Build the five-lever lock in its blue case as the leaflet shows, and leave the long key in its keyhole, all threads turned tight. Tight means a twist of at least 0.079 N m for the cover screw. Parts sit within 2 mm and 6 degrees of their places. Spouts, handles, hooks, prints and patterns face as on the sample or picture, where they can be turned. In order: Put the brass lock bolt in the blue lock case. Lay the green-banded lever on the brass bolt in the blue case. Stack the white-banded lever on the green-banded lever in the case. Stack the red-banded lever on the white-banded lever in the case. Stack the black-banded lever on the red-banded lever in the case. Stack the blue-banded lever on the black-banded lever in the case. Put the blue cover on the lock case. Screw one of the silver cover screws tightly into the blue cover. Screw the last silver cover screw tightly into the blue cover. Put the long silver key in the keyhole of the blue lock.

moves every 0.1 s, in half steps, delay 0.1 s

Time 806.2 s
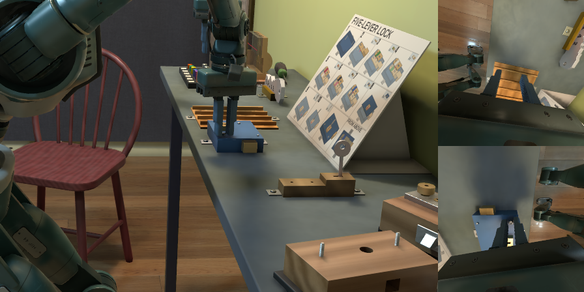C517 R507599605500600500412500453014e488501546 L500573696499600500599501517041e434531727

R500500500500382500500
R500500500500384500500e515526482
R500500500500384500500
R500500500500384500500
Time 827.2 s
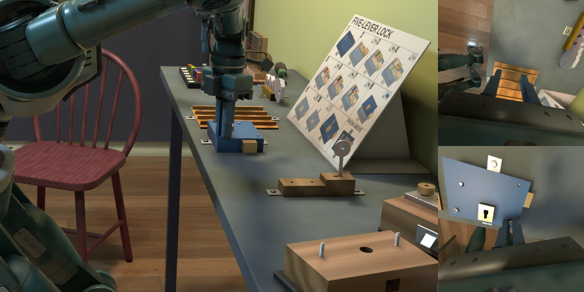C517 R507600605500600499551500414007e496516537 L500573696499600500599501517041e434531727

R502502501500616500500
R500502500500616500500
R500502500500616500500e481466521
R500502500500616500500
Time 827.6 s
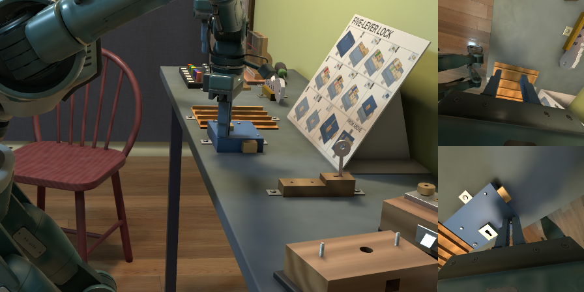C517 R507600605500600500467500405007e494511539 L500573696499600500599501517041e434531727

R500502500498616499500
R500502500498618499500
R500502500500592500500
R500502500500550500500
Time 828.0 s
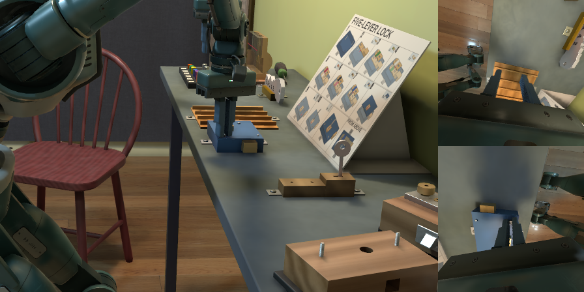C517 R507600605500600499407500462008e489504545 L500573696499600500599501517041e434531727

R500502500500518500500
R500502500500506500500
hold
hold
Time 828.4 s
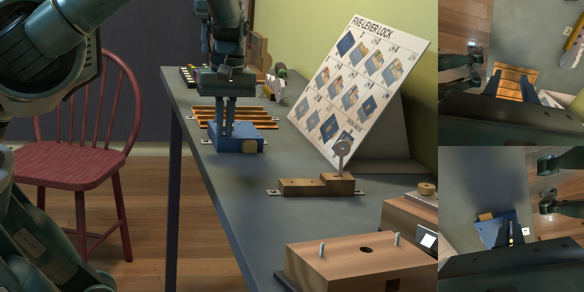C517 R507600605500600500401500485007e488502546 L500573696499600500599501517041e434531727

R500502500500512500500
R500502500500522500500
R500502500500518500500
R500502500500510500500
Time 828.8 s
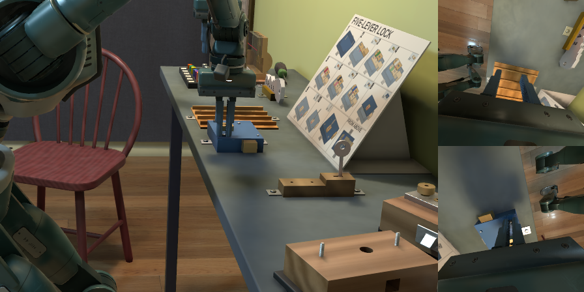C517 R507600605500600500400500493007e487501547 L500573696499600500599501517041e434531727

hold
R500502500500504500500
hold
hold
